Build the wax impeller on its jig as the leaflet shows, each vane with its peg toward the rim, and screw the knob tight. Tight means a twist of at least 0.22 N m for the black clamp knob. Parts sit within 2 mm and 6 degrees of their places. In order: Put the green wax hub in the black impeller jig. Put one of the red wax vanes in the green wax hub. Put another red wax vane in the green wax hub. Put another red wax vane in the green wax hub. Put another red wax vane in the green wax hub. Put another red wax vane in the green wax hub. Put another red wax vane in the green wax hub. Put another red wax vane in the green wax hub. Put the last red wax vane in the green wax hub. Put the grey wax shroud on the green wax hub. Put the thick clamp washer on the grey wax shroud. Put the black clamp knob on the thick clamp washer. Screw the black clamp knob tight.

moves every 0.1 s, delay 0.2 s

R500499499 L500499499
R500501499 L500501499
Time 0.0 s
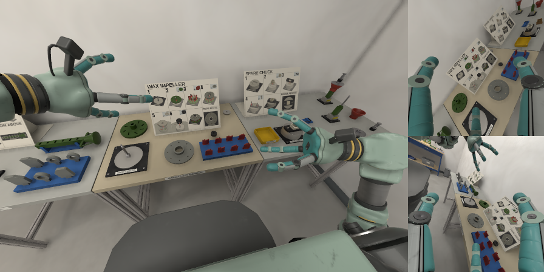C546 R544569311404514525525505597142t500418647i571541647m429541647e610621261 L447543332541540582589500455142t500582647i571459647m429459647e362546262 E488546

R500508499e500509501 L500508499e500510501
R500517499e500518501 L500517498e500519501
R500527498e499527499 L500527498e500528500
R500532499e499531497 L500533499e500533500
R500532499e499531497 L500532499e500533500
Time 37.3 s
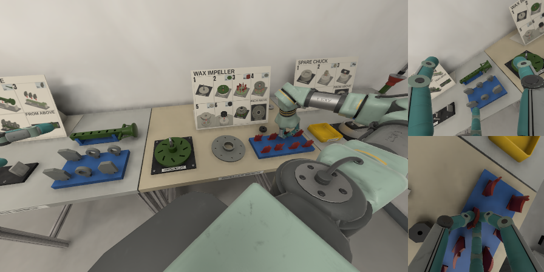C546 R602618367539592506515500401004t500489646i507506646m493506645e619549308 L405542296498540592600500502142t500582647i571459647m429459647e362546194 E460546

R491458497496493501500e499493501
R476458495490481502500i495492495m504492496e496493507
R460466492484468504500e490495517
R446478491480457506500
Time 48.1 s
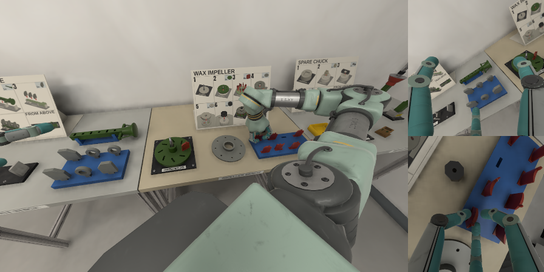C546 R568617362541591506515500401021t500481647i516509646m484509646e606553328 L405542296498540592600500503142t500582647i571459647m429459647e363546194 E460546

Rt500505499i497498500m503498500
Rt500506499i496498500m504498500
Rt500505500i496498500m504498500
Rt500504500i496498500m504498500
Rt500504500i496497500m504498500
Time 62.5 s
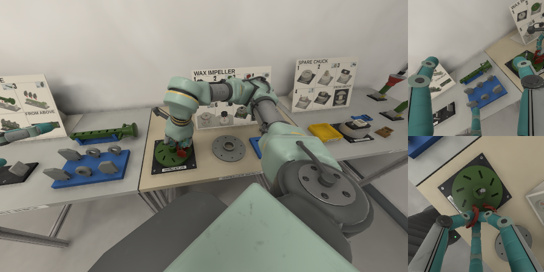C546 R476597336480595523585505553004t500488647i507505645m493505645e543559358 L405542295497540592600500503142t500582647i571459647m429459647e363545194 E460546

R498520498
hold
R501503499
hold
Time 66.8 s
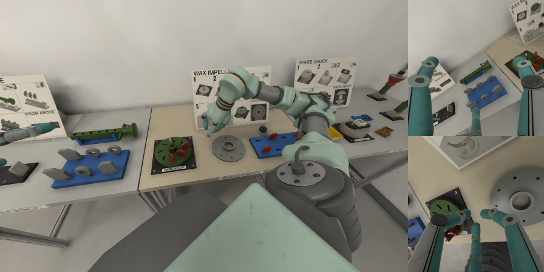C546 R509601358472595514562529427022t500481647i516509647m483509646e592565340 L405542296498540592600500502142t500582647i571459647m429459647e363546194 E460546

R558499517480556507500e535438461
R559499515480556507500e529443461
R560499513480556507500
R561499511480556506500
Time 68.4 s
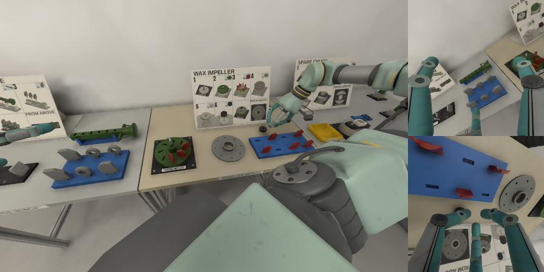C546 R583603370467594501407468519022t500481647i516509647m483509646e617526304 L405542296498540592600500502142t500582647i571459647m429459647e362546194 E460546

R563499502478554499500e495504513
R562500502478553499500e493507518
R558502501479549498500e493512520
R550505501481543498500
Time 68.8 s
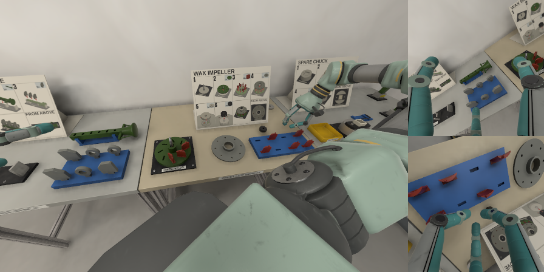C546 R602603371466594498436478573022t500481647i516509647m483509646e616526306 L405542296498540592600500502142t500582647i571459647m429459647e362546194 E460546

R536510500486531499500
R522515500492519499500
R510513499
R504508499499504499500
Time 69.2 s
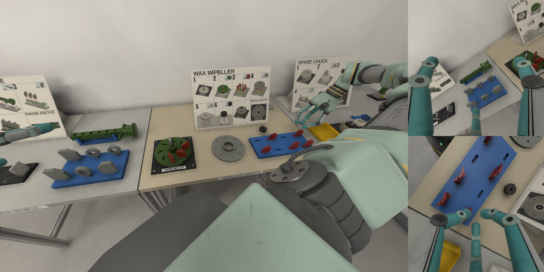C546 R618604371465593495477497597022t500481647i516509647m483509646e614530312 L405542296498540592600500503142t500582647i571459647m429459647e362546194 E460546

hold
hold
hold
hold
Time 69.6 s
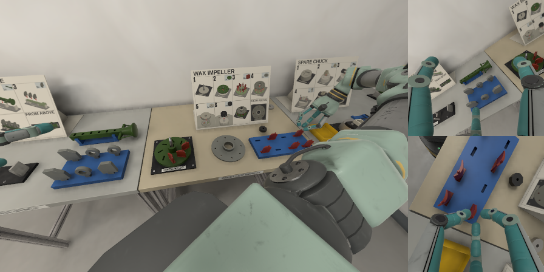C546 R621608371465593494485500599022t500481647i516509647m483509646e614532313 L405542296498540592600500503142t500582647i571459647m429459647e362546194 E460546

hold
hold
R499498498
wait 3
R498503499
R498508499
R497517499500499501500
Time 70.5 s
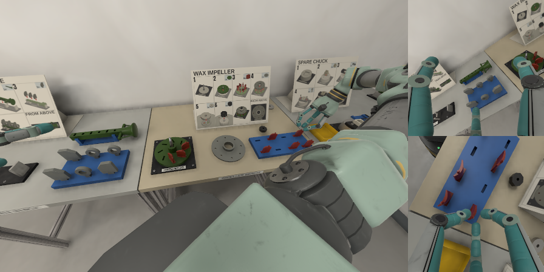C546 R621608371465594495485500599022t500481647i516509647m483509646e614532313 L405542296498540592600500503142t500582647i571459647m429459647e362546194 E460546

R498523499
R499523499
R499520499
R500512499
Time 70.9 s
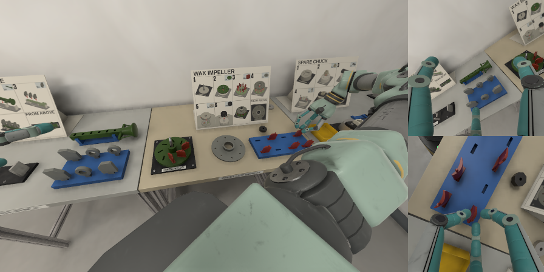C546 R620612372465593494485500599022t500481647i516509647m483509646e614534314 L405542296498540592600500503142t500582647i571459647m429459647e362546194 E460546

hold
hold
hold
hold
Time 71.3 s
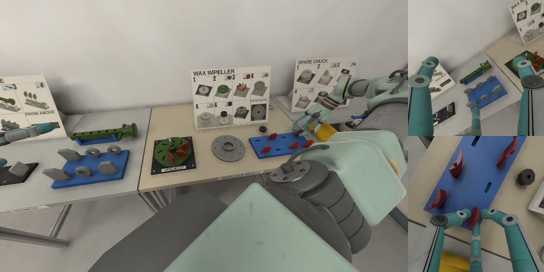C546 R620617372464593494484500599022t500481647i516509647m483509646e614537315 L405542296498540592600500502142t500582647i571459647m429459647e362546194 E460546

Rt500506500i496498500m504498500
hold
Rt500506500i495498500m504498500
Rt500506500i495497500m504498500
Rt500506500i495497500m504498500
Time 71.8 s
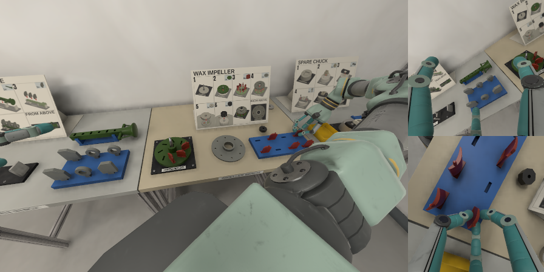C546 R620618372464593494484500599014t500486647i513507647m486508646e614537315 L405542296498540592600500503142t500582647i571459647m429459647e362546194 E460546

Rt500501500i497498500m504497500
Rt500503498i497498498m502498499
Rt500507496i493495495m506496496
Rt500511495i489493493m509494494
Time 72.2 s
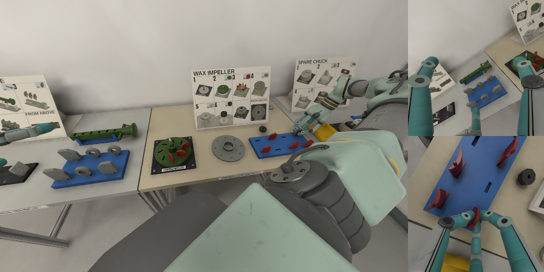C546 R620617372464593494484500599008t500488648i510507648m489507647e614537316 L405542296498540592600500503142t500582647i571459647m429459647e362546194 E460546

Rt500510495m509494494
Ri491492494
Rm506493496e503506496
Ri493492495m505493496e505510494
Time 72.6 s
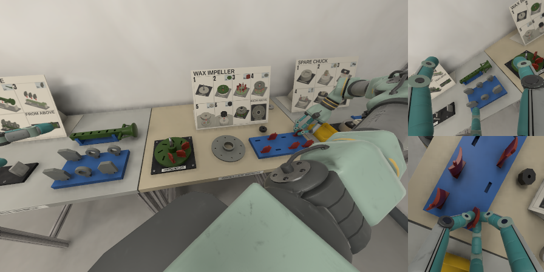C546 R620618372464593494484500599004t500490647i507507646m492507645e614537316 L405542296498540592600500503142t500582647i571459647m429459647e362546194 E460546

Re507514492
Re506513493
Ri494491495e506515493
Re505514494
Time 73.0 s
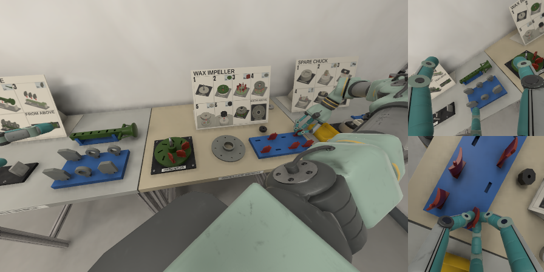C546 R620617372464593494485500599004t500489647i507506646m492506645e615539314 L405542296498540592600500502142t500582647i571459647m429459647e362546194 E460546

Re505516494
R500498500t500510495i495491495m504493497
Re504514496
Re504515496
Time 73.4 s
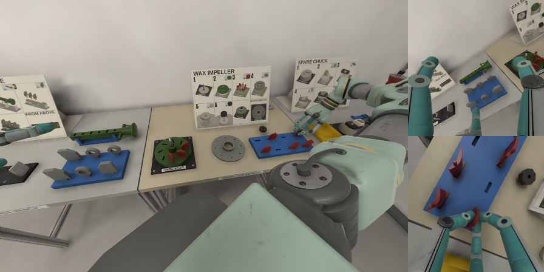C546 R620618371464593494485500599004t500489647i507506646m492506645e617543312 L405542296498540592600500502142t500582647i571459647m429459647e362546194 E460546

Re504516494
R500497499e504517495
Re504522494
R499497499501500500500e505525493 Le500501502
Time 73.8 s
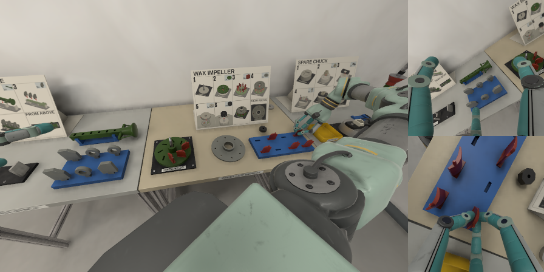C546 R620618372464593494485500599004t500489647i507506646m492506645e617546311 L405542296498540592600500503142t500582647i571459647m429459647e362546194 E460546

R500497499t500511494i496491496m503493497e504520495
R500491499e503510497
R498481499e501502498
R495467499501499499500
